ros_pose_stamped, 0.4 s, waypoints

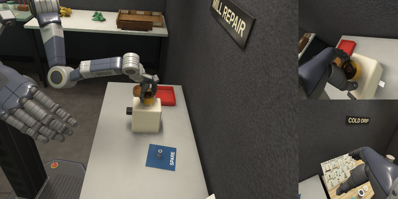R 426 -357 502, 57 25 -78, 69 -67 28, 96, tips 15 -12 123, 21 106 124, 4 106 125, -13 107 122, -28 104 102. L 541 167 195, 0 0 -100, -45 -89 0, 71, tips 15 -4 124, 24 -90 126, 7 -90 125, -10 -41 64, -21 -39 59. Base. Camera 632 -660 800, -8 80 -60, 99 15 7
right_pose: {position: {x: 0.4257, y: -0.3574, z: 0.5019}, orientation: {x: 0.853, y: 0.406, z: 0.328, w: 0.009}}
right_gripper: {position: 0.0960}
right_thumb: {thumb_x: 0.0149, thumb_y: -0.0120, thumb_z: 0.1231}
right_index: {index_x: 0.0211, index_y: 0.1056, index_z: 0.1242}
right_middle: {middle_x: 0.0039, middle_y: 0.1063, middle_z: 0.1253}
right_ring: {ring_x: -0.0125, ring_y: 0.1067, ring_z: 0.1216}
right_little: {little_x: -0.0282, little_y: 0.1043, little_z: 0.1022}
left_pose: {position: {x: 0.5410, y: 0.1674, z: 0.1946}, orientation: {x: 0.973, y: -0.231, z: -0.001, w: 0.002}}
left_gripper: {position: 0.0709}
left_thumb: {thumb_x: 0.0151, thumb_y: -0.0038, thumb_z: 0.1243}
left_index: {index_x: 0.0239, index_y: -0.0897, index_z: 0.1256}
left_middle: {middle_x: 0.0067, middle_y: -0.0896, middle_z: 0.1250}
left_ring: {ring_x: -0.0099, ring_y: -0.0412, ring_z: 0.0642}
left_little: {little_x: -0.0214, little_y: -0.0386, little_z: 0.0586}
base: {forward: 0.0000, left: 0.0000, turn_left: 0.000}

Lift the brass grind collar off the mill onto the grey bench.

right_pose: {position: {x: 0.4256, y: -0.3579, z: 0.5022}, orientation: {x: 0.853, y: 0.406, z: 0.329, w: 0.010}}
left_pose: {position: {x: 0.5412, y: 0.1682, z: 0.1948}, orientation: {x: 0.794, y: -0.607, z: -0.002, w: 0.002}}
left_gripper: {position: 0.0706}
left_thumb: {thumb_x: 0.0149, thumb_y: -0.0036, thumb_z: 0.1244}
left_index: {index_x: 0.0241, index_y: -0.0895, index_z: 0.1256}
left_middle: {middle_x: 0.0067, middle_y: -0.0898, middle_z: 0.1249}
left_ring: {ring_x: -0.0099, ring_y: -0.0402, ring_z: 0.0657}
left_little: {little_x: -0.0212, little_y: -0.0387, little_z: 0.0587}
base: {forward: 0.0001, left: 0.0001, turn_left: 0.000}
